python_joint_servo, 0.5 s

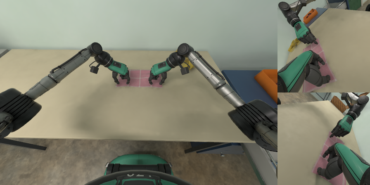R joints 55 29 -42 78 79 -81 -59, 542 -100 803, -1 0 -100, 2 100 0, 23, tips 15 21 124, 15 73 125, 6 43 74, -10 40 66, -22 39 60. L joints 63 32 -56 76 90 -75 -61, 547 95 802, -1 1 -100, 1 100 1, 24, tips 15 -20 125, 15 -74 126, 6 -44 74, -10 -40 66, -21 -39 60. Torso joints 215. Base. Head 0 45. Camera 148 0 1254, 58 0 -81, 0 -100 0
right.servo_j([0.955, 0.500, -0.732, 1.368, 1.386, -1.421, -1.034])
right.gripper.move(0.023)
right.move_thumb(0.015, 0.021, 0.124)
right.move_index(0.015, 0.073, 0.125)
right.move_middle(0.006, 0.043, 0.074)
right.move_ring(-0.010, 0.040, 0.066)
right.move_little(-0.022, 0.039, 0.060)
left.servo_j([1.108, 0.566, -0.982, 1.320, 1.571, -1.302, -1.059])
left.gripper.move(0.024)
left.move_thumb(0.015, -0.020, 0.125)
left.move_index(0.015, -0.074, 0.126)
left.move_middle(0.006, -0.044, 0.074)
left.move_ring(-0.010, -0.040, 0.066)
left.move_little(-0.021, -0.039, 0.060)
torso.move(0.215)
base.move(0.000, 0.000, 0.000)
head.move(0.001, 0.786)

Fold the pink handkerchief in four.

right.servo_j([0.949, 0.492, -0.737, 1.351, 1.381, -1.408, -1.048])
right.move_thumb(0.015, 0.020, 0.124)
right.move_index(0.015, 0.072, 0.125)
right.move_middle(0.006, 0.044, 0.074)
right.move_little(-0.021, 0.039, 0.060)
left.servo_j([1.098, 0.558, -0.984, 1.302, 1.566, -1.292, -1.074])
